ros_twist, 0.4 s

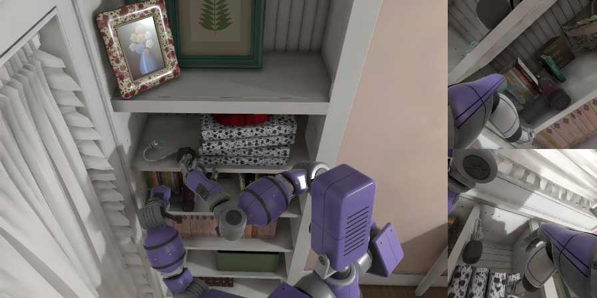R 429 128 1567, 69 -72 -10, 69 60 41, 69, tips 15 5 124, 24 89 125, 6 89 125, -10 40 66. L 582 190 1292, 29 -17 -94, -68 65 -32, 53, tips 15 -13 124, 21 -81 126, 4 -81 126, -12 -81 121. Camera -147 557 2285, 55 -50 -68, -68 -73 -1

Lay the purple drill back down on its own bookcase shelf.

right_twist: {linear: {x: 0.000, y: 0.000, z: 0.000}, angular: {x: 0.00, y: 0.00, z: 0.00}}
right_gripper: {position: 0.069}
right_thumb: {thumb_x: 0.000, thumb_y: 0.000, thumb_z: 0.000}
right_index: {index_x: 0.000, index_y: 0.000, index_z: 0.000}
right_middle: {middle_x: 0.000, middle_y: 0.000, middle_z: 0.000}
right_ring: {ring_x: 0.000, ring_y: 0.000, ring_z: 0.000}
left_twist: {linear: {x: -0.172, y: -0.030, z: -0.019}, angular: {x: 0.00, y: 0.00, z: 0.00}}
left_gripper: {position: 0.053}
left_thumb: {thumb_x: 0.000, thumb_y: 0.000, thumb_z: 0.000}
left_index: {index_x: 0.000, index_y: 0.000, index_z: 0.000}
left_middle: {middle_x: 0.000, middle_y: 0.000, middle_z: 0.000}
left_ring: {ring_x: 0.000, ring_y: 0.000, ring_z: 0.000}
